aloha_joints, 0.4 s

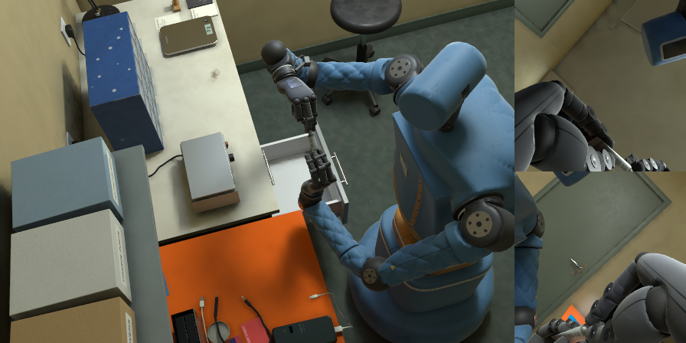R joints 70 38 -16 112 125 -80 -33, 419 -132 820, 2 64 -77, -23 75 62, 0, tips 16 36 123, 24 50 125, 6 53 125, -14 42 57. L joints 58 -1 -77 77 42 95 5, 415 -83 758, 6 -52 85, 22 -83 -52, 0, tips 17 -39 123, 24 -55 124, 6 -57 124, -13 -51 121. Torso joints 241. Camera 645 697 1946, -4 -54 -84, -97 23 -10
[1.017, -0.023, -1.351, 1.344, 0.739, 1.656, 0.081, 0.00, 0.017, -0.039, 0.123, 0.024, -0.055, 0.124, 0.006, -0.057, 0.124, -0.013, -0.051, 0.121, 1.225, 0.667, -0.279, 1.958, 2.173, -1.398, -0.572, 0.00, 0.016, 0.036, 0.123, 0.024, 0.050, 0.125, 0.006, 0.053, 0.125, -0.014, 0.042, 0.057, 0.241]

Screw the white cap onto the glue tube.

[1.135, 0.071, -1.281, 1.288, 0.338, 1.627, -0.432, 0.00, 0.019, -0.061, 0.114, 0.023, -0.040, 0.118, 0.006, -0.048, 0.120, -0.013, -0.052, 0.121, 1.206, 0.853, -0.308, 2.156, 1.981, -1.165, -0.072, 0.00, 0.017, 0.043, 0.121, 0.024, 0.047, 0.123, 0.006, 0.049, 0.123, -0.014, 0.042, 0.057, 0.241]
